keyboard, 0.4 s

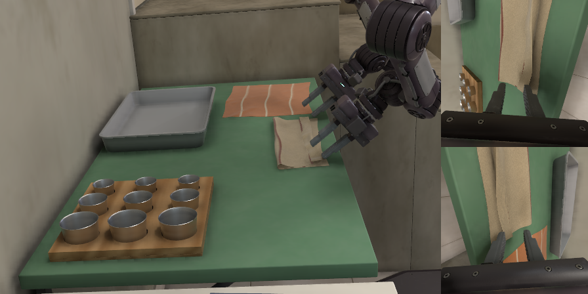R 210 516 1597, -78 62 4, -62 -78 4, 30. L 191 516 1292, -78 63 4, 63 78 -4, 30. Base. Camera 556, -3 36 93, 100 8 0

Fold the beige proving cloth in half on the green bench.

R> d23 r7 s2 L> d22 r6 s2
